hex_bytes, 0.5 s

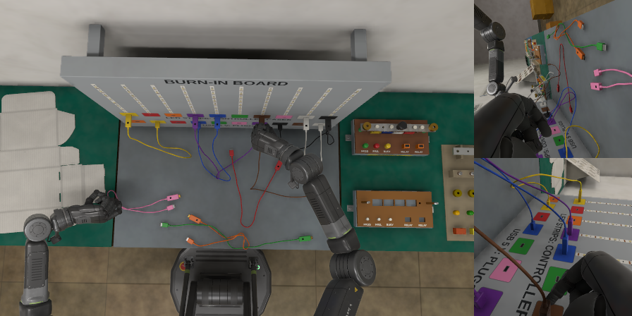R 88 1089 239, -4 60 80, -100 -5 -2, 8, tips 15 31 124, 16 61 126, 7 45 61, -10 43 55, -22 42 51. L -390 1117 24, 35 58 74, -91 3 41, 16, tips 17 -25 106, 17 -69 108, 6 -43 74, -10 -40 66, -21 -39 60. Base. Camera 1275, 1 99 13, 100 -1 0

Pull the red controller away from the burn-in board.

8737835777A47FC8A3D2E8017A58027F386E7F78017DF85E8037E58457FD7F583D67C437B9B71771559DD46800800800800800800800800800800800800800800800800800800
